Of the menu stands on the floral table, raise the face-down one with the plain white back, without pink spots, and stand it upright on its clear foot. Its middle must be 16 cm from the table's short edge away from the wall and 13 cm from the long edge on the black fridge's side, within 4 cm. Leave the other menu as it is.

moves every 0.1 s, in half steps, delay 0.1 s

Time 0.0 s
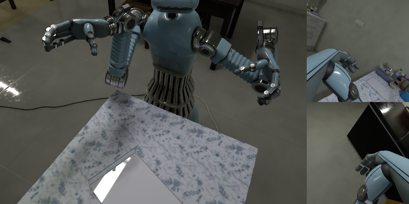C549 R446613401504521402404474491108t516523626i525655627m507655627r489656622l472656603e470689451 L588638393413535466465502594108t516477626i525345627m507345627r489344622l472344603e641693455

hold
E490490
E467467
E441442
E429430
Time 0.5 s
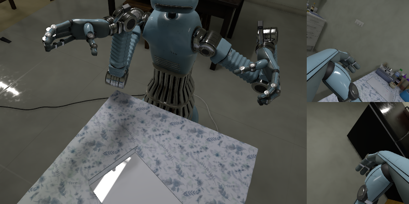C549 R446613401504521402404474491108t516523626i525655627m507655627r489656622l472656603e470689451 L588638393413535466465502594108t516477626i525345627m507345627r489344622l472344603e641693455

E440441
hold
hold
hold
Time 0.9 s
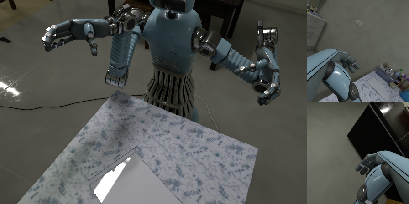C549 R446613401504521402404474491108t516523626i525655627m507655627r489656622l472656603e470689451 L588638393413535466465502594108t516477626i525345627m507345627r489344622l472344603e641693456

hold
hold
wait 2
R498494488504494511500t500502500i500499500m500499500r500498500l500499501e472496506 L494488489490504497500t500499500i500501500m500501500r500502500l500501501
R494488474510490522500t500505501i500496501m500498500r500494500l500497503e441490514 L487474477481510494500t500495501i500504501m500502500r500505500l500503502
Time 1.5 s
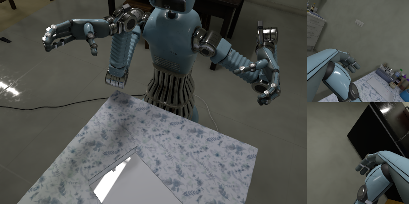C549 R446613401504521402404474491108t516523626i525655627m507655627r489656622l472656603e470689451 L588638393413535466465502594108t516477626i525345627m507345627r489344622l472344603e641693456

R495488459516484530500t500505500i500495500m500495500r500495500e429488521 L476464466473514491500t500495500i500505500m500505500
R500490449519478540500t500504500i500495500m500495500r500495500e438490522 L470458460465516488500t500497501i500503501m500502501r500504500l500502502
R507498446523476543500t500503499i500496499m500495500r500496500l501496501e450496521 L465458460462518489500t500491501i500506502m500504501r500504500l500502501
R514506446523476543500t500503502i500495500m500495500r500495500l501494501e458496520 L462460463462518489500t500497500i500504500m500505500r500505500l500506501
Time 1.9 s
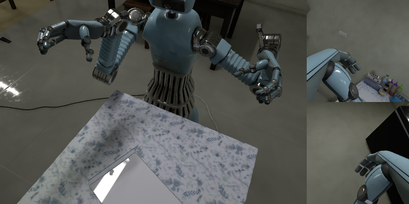C549 R445611392508534406414455476105t516528627i525650628m507651627r489650622l472653606e457687455 L583631386412535469475523594107t516472627i525349628m506349627r489349622l472347605e639695451

R522514447520476542500t500503501i500495500m500495500r500495500e463498521 L458464469462518489500t500497501m500504499r500505500
R527524447520476542500t500506500i500495500m500495500r500495500l500496499 L455468472460518490500t500498500i500506498m500508499r500505500l500504499
R530532450520474542500i500495500m500495500r500495500l499496499 L453470473460518490500t500496499i500503499m500505500r500505500l500504499
R535538452520474542500t500509500i500495500m500495500r500495500l499496499 L452472475462518489500t500490499i500508499m500505500r500505500l500504500
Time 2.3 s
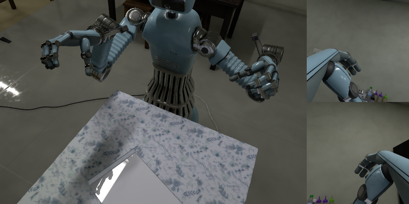C549 R451616379510554417442435451093t516534628i525643627m506643627r489643622l473645607e448686459 L572622378410534472494554584093t516467628i525357627m506357627r489357622l472355607e634697445

R538544453520474542500t500509499i500495500m500495500r500495500l500496500 L450474481462518489500i500505500m500505500r500505500l500505500
R542552454520474542500t500509499i500495500m500495500r500495500l500495500 L446476482462518489500t500491499i500505500m500505500r500505500l500505500
R544558458520474542500t500503500i500495500m500495500r500495500l500495500 L442480483462518489500t500495500i500506500m500505500r500505500l500504500
R545564461520472542500t500504500i500495500m500495500r500495500l500495500 L441482486462518489500t500495500m500505500r500505500l500504500
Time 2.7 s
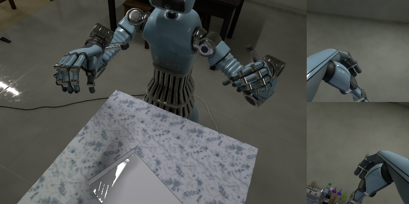C549 R459627369506569428475431432077t516543628i525636627m506637627r489636622l473638606e443685463 L561617373410535475512576564076t516456628i525363627m506363627r489363622l472362607e629696438

R546568463520472542500t500505500i500495500m500495500r500495500l500495500 L440484489462518489500t500496500i500506500m500505500r500505500l500504500
R545572466520474542500t500510500i500495500m500490500r500495500l500495500 L438486489463518488500t500495500i500506500m500510500r500505500l500504500
R544576470520474542500t500505500i500495500m500495500r500495500l500495500 L436486490463518488500t500495500i500506500m500505500r500505500l500504500
R543580473520472542500t500505500i500495500m500495500r500495500l500495500 L435488493462518489500t500495500i500505500m500505500r500505500l500504500
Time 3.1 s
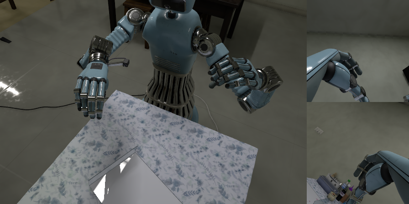C549 R469643362495580440511441420062t516550628i525630627m506628627r489630622l473631606e439682465 L547613371410537478527589538061t517450628i525372627m506372627r489370622l472367607e619695427

R541582474519472540500t500505500i500495500m500495500r500495500l500495500 L434490495462518489500t500495500i500505500m500505500r500505500l500504499
R540584476519472540500i500495500r500495500l500495500 L433490498463518488500t500495499i500505500r500505500l500504500
R537586479518472542500t500505499i500495500m500495500r500495500l500495500 L433490498463518486500t500495499i500505500m500505500r500505500l500505500
R533586481518472542500t500501500i500499500m500499500r500496500l500497500 L431492498461518487500t500498500i500502500m500501500r500505500l500505500
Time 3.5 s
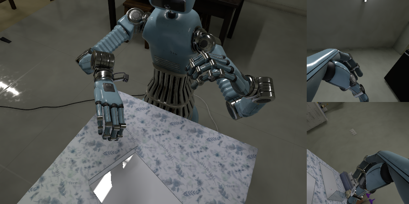C549 R477661357480584450543461418050t516556628i525623627m506622627r489623622l473625606e438679464 L532611370410539480539592506049t517443628i525378627m506377627r489376622l472372606e602693415

R530586484518472542500t500506500i500496500m500497500 L429492499462518489500t500494500i500506500m500504500l500504500
R525584486518472540500t500501500i500499500m501500500 L431494498463518488500t499501500i500501500m500502500
R519574488515476535500t500505500i500497500m500498500 L441494501468516489500
R515560490511480530500t500499500i500499500m500499500 L449494502473512491500
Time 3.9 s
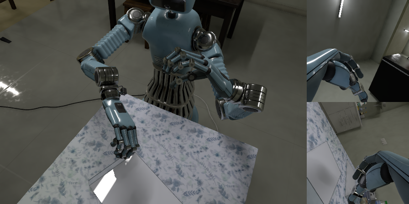C549 R482680353463581455567490427044t517560628i525620627m507620627r489620622l472623606e441676461 L517610369411542482545585474042t516439627i525382627m506380627r489380622l472377606e586683406

R511544494509486524500 L462496502478508493500t500501500
R505530496506490517500 L473498502485506495500
R504514499503494507500 L485498501
L496498501497500499500
